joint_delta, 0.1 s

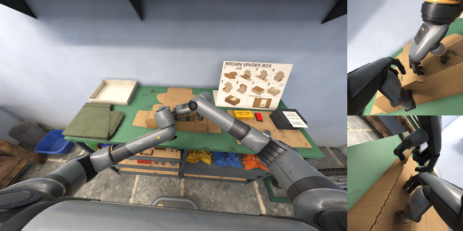R joints 42 31 -49 86 68 -55 -43, 601 -10 19, 19 1 -98, 10 99 3, 64, tips 15 7 123, 27 88 124, 6 86 125, -16 87 121. L joints 25 31 -53 110 -4 -84 74, 551 74 60, 14 3 -99, -97 -19 -14, 29, tips 21 -15 108, 27 -77 109, 6 -44 75, -13 -40 67. Torso joints 718. Base. Head 4 50. Camera 121 5 609, 64 5 -76, 7 -100 0

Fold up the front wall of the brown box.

R500489487471503500483498t502501500i500497501m500500500r500500500 L510547517475565620422499t498499500i500500500m500500500r500499500 T499 B500500500
